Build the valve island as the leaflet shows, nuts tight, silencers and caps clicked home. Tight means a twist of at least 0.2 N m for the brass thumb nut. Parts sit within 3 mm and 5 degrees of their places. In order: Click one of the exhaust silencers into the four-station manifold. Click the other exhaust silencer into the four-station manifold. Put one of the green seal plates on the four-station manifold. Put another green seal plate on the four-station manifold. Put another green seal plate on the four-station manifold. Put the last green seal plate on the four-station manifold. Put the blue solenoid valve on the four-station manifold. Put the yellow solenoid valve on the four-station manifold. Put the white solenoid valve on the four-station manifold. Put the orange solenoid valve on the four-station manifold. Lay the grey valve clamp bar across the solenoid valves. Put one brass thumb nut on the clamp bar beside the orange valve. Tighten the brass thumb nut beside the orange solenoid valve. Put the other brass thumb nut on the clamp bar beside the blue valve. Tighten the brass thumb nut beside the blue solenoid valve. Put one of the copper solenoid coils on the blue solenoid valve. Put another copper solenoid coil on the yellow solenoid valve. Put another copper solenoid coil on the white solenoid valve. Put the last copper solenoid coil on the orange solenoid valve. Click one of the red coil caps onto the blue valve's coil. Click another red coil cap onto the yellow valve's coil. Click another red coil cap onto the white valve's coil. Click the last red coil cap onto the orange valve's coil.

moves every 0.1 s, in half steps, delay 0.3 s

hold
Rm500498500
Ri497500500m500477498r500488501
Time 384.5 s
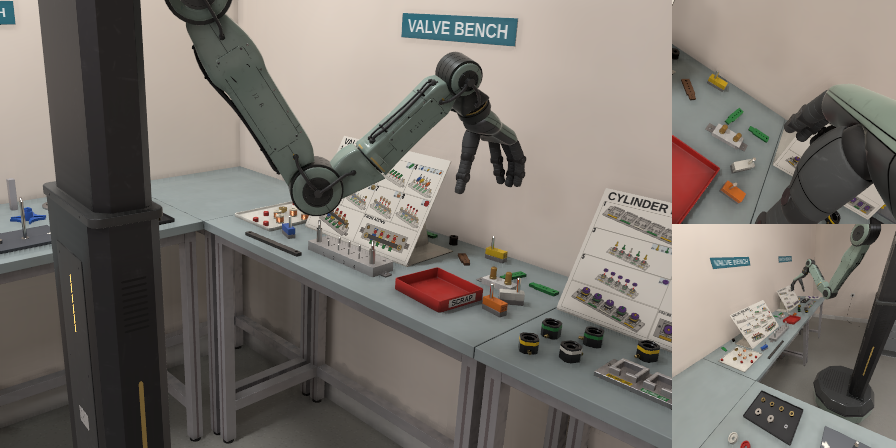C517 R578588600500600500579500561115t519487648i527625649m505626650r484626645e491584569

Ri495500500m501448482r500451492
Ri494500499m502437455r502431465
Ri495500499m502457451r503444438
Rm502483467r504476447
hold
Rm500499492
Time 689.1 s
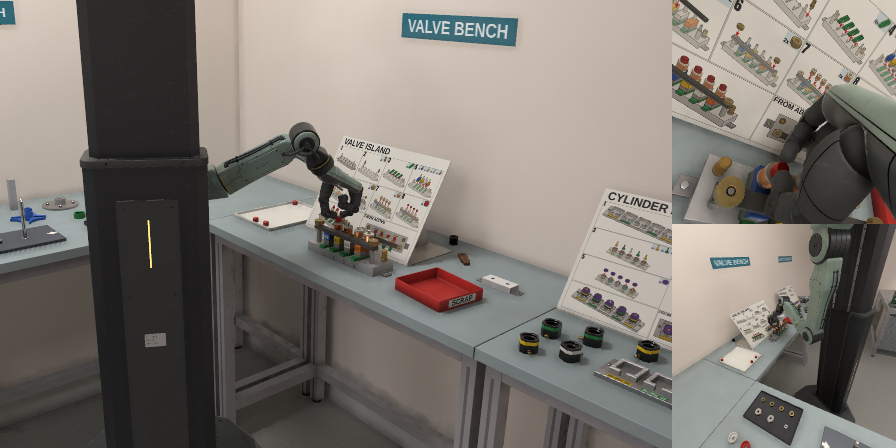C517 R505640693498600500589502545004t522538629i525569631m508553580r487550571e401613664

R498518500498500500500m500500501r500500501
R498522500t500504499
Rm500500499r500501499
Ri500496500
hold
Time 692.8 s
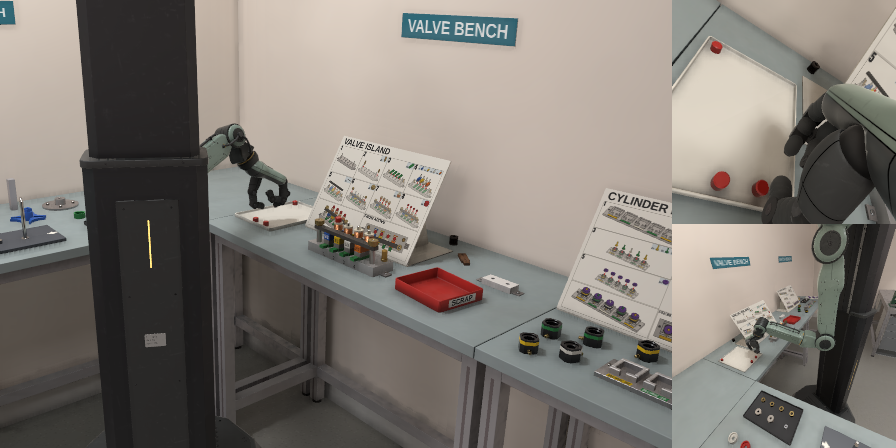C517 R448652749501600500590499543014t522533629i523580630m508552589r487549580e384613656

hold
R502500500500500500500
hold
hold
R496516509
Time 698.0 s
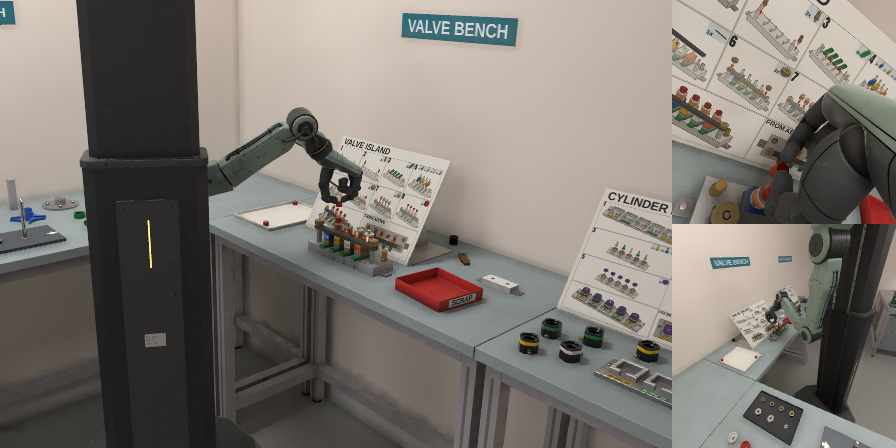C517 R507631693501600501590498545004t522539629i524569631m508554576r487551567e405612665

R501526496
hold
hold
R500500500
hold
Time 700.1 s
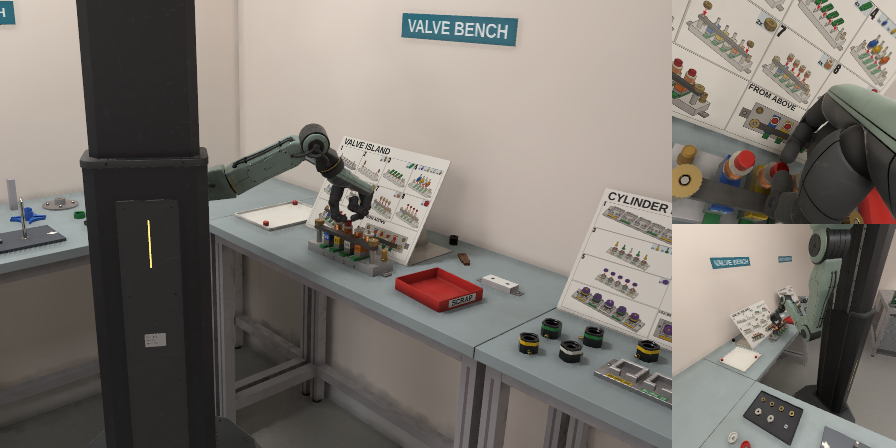C517 R512640686498600499590502544004t522539629i524569631m508554576r487551567e407612664

R498522500
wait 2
R498512500t500504499i500497499
R498504500t500500501i500499500
R498500500t500499500i500501500
R498498498
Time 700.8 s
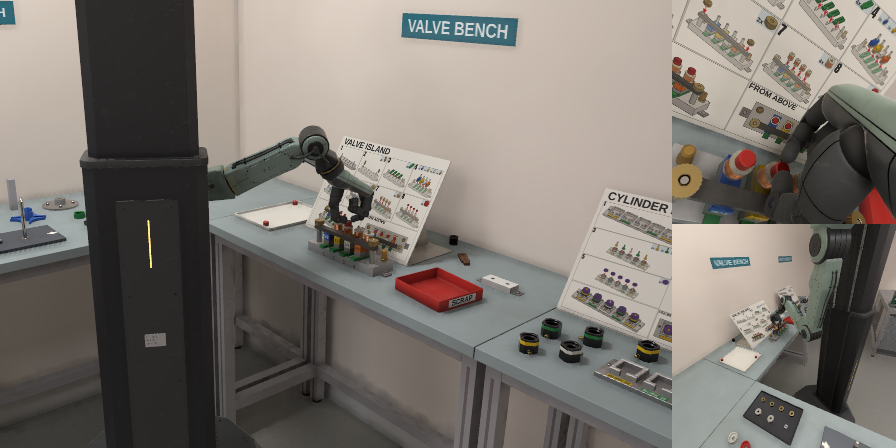C517 R512641686499600499590501544004t522538628i525569629m508554576r487551567e407612664

R498496498t500498500i500502500
R498494500t500498500
Rt500495500i499505500m500500501r500500501
Ri499508500m500499506r500498506
R502500500t500498501i499507501m500500507
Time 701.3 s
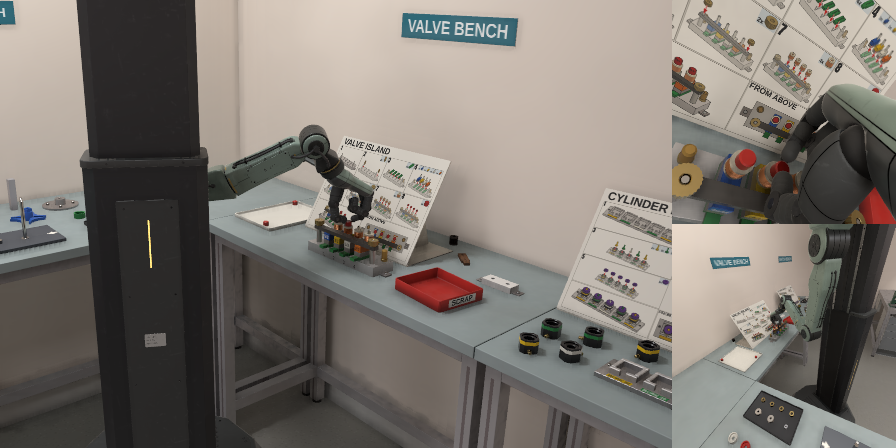C517 R511641686498600499590502544007t522537628i524570630m508554576r487551567e407612664

Rm500500507r500499507
R498496500i499502500m500500506r500499506
R497482503500502500500i500501500m500499506r500499505
R490468508500506500500i500501500r500499503
R468470530500514500500
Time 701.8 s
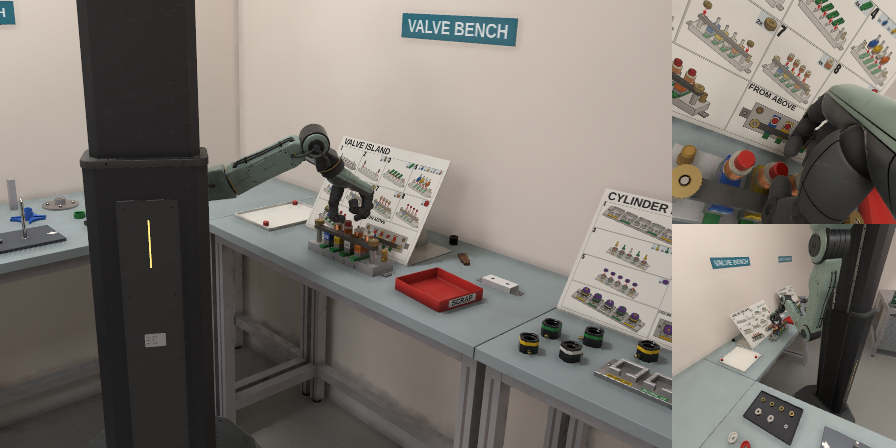C517 R511640686498600499590502544014t522533629i523579630m508554584r487549575e407612664

R445484549500520500500r500500501
R430502562500524500500
R423516568500526500500
R424524566500526500500
R430526562502526500500
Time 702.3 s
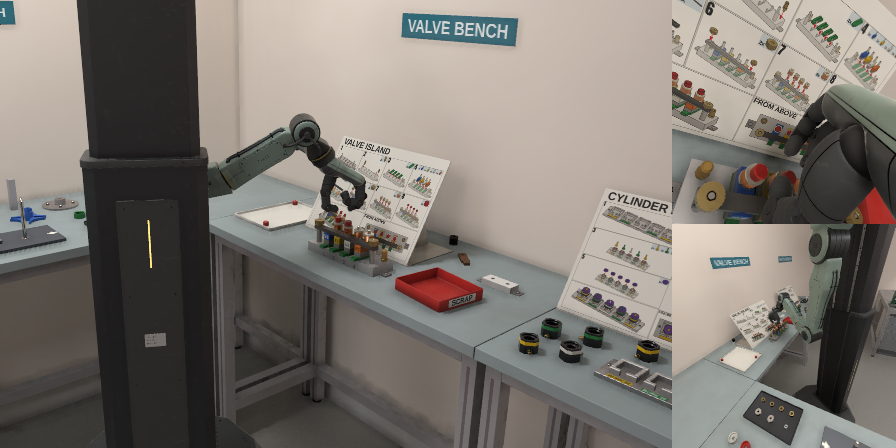C517 R503635694499600499594502533014t522533629i523580630m508553589r487548579e398613665

R432524562502524500500
R431524560500522500500
R433524560500524502500
R434524561502524502500
R433526560502524502500
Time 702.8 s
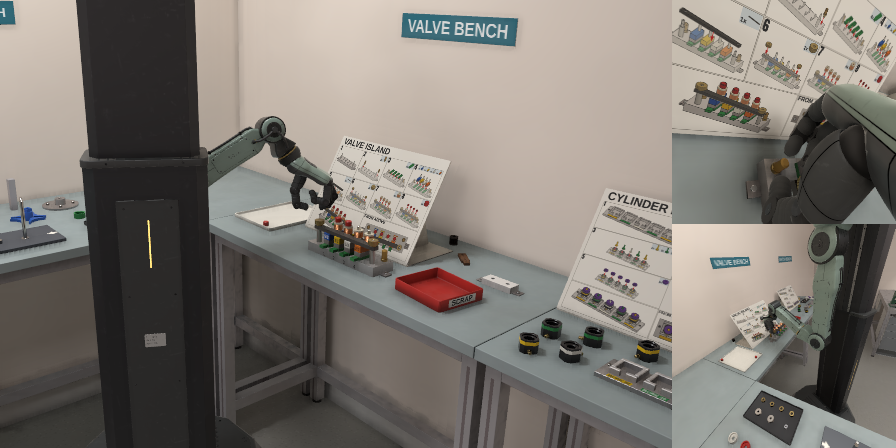C517 R483641712500600499600501509014t522533629i523580630m508553589r487548580e385614661

R431526560500524502500
R432524562500524502500
R430524564500524502500
R432524564500524502500
R444520553500520502500
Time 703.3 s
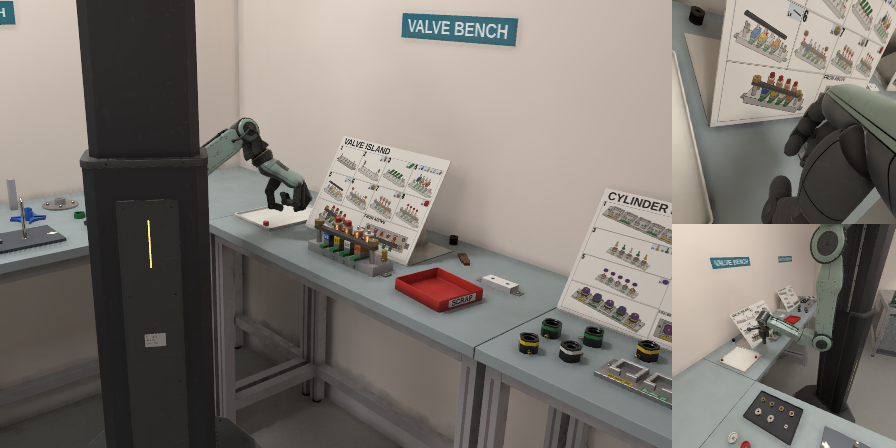C517 R464647728500600500599500485014t522533629i523580630m508553589r487548580e386614661

R457516540500514502500
R476508522500508502500
R493502506
hold
hold
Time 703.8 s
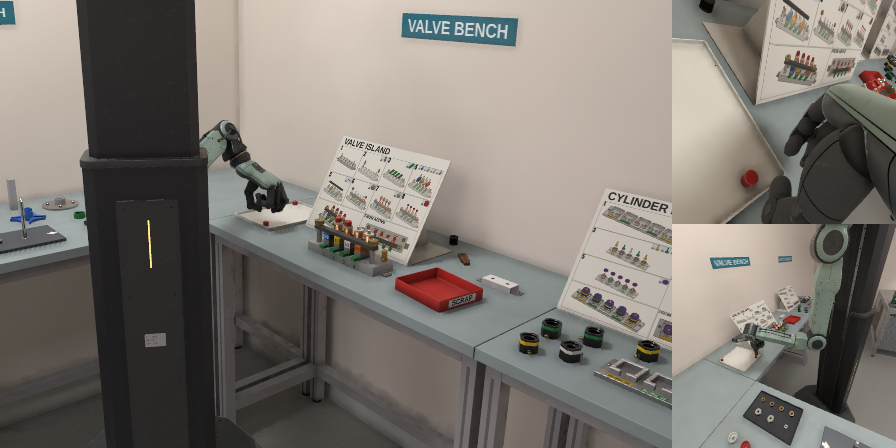C517 R449653742501600500594499467014t522533629i523580630m508553589r487548580e389613669

R506518509500500502500
R508536519500500502500
R507540515500500502500
R504536507
R500522502
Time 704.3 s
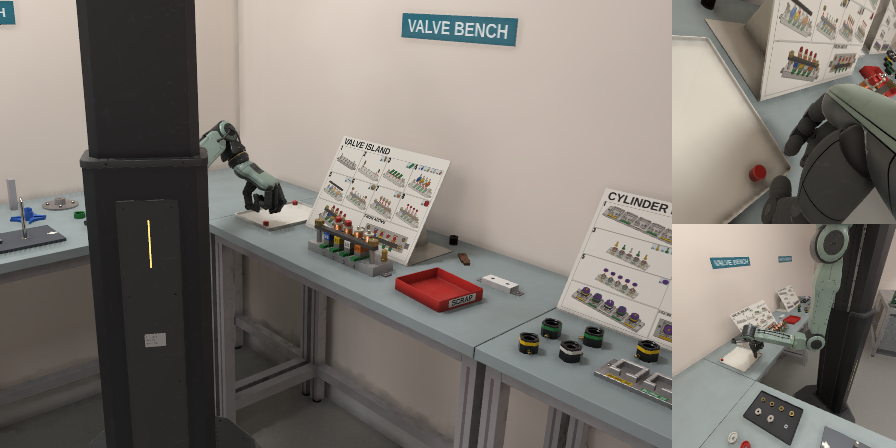C517 R449656744500600500594500467014t522533629i523580630m508553589r487548580e390613671

hold
hold
R500500500t500502499i500498500
Rt500505499i500495500
Rt500505500
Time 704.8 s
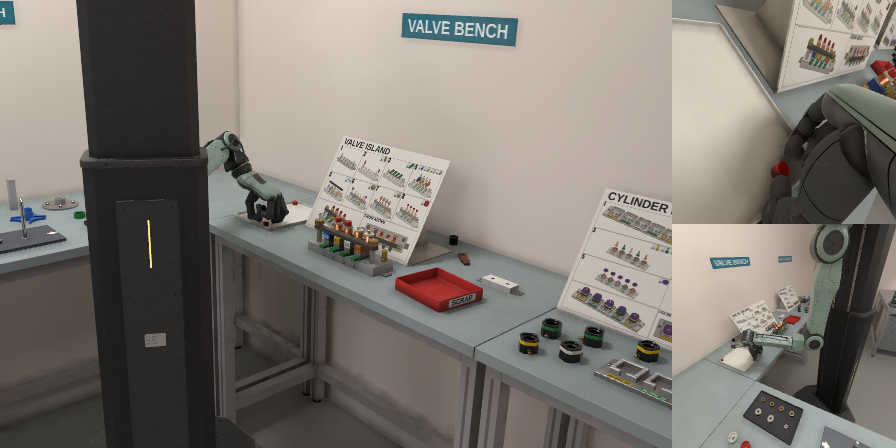C517 R450662745499600500594501467014t522533629i523580630m508553589r487548580e390613671

Ri500495500
Ri500495500
Rt500501500i500495500
Rt500502500i500495500
Rt500502500i500495500
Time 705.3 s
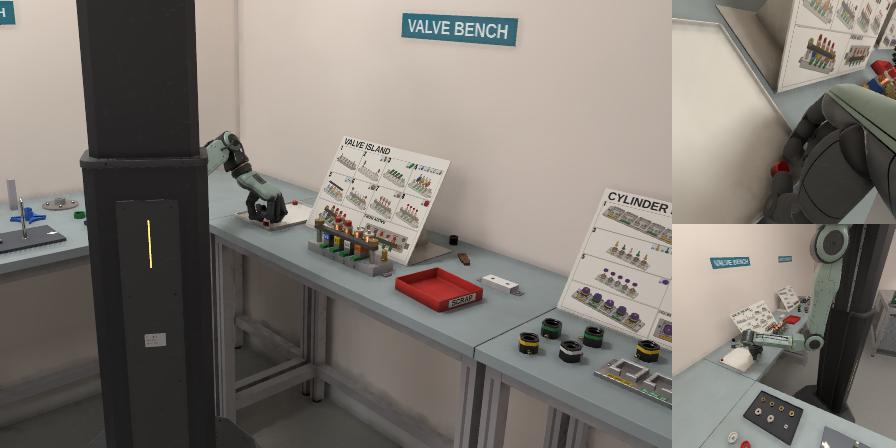C517 R450662745499600500594501467006t522538629i524574631m508553589r487548580e390613671

Rt500499500i500499500
Rt500502498i500498498r500500499
Rt501505497i501496497m500500496r500500497
Rr500500496
Rt501507498i501494498m500500496r500500496
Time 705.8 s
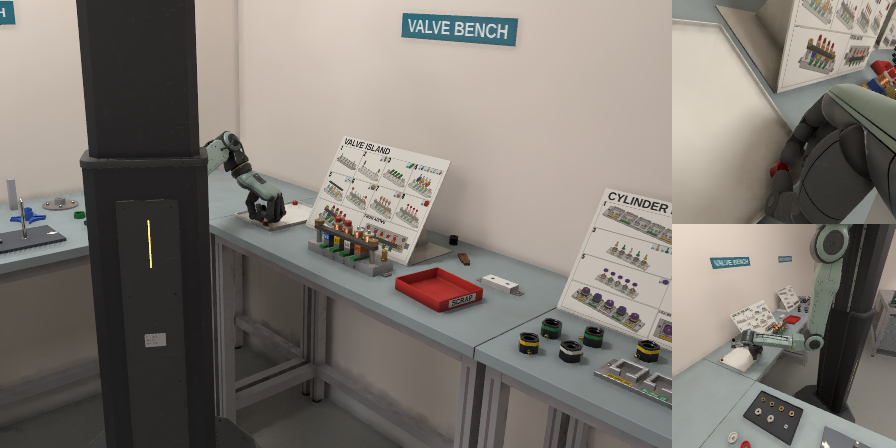C517 R450662745499600500594501467004t522538629i524569631m508553589r487548580e390613671

Rm500500496r500500497
Rm500500496r500500497
Ri501494497m500500496r500500497
Rt501506497m500500496r500501497
R500498500m500500496r500501497
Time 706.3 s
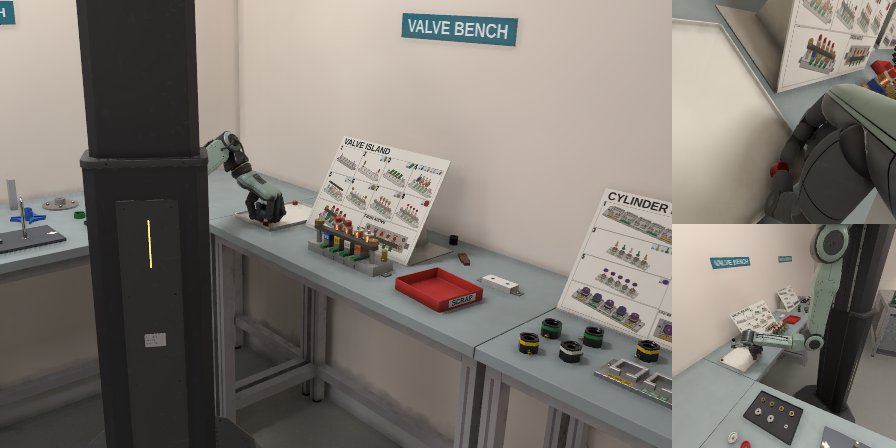C517 R450662745499600500594501467003t522539629i524569631m508553583r487548574e390613671

R500480500
R505460495500498500500m500501498r500501498
R519444482500496500500
R534436466500494500500m500501499r500501498
R549440451498492502500
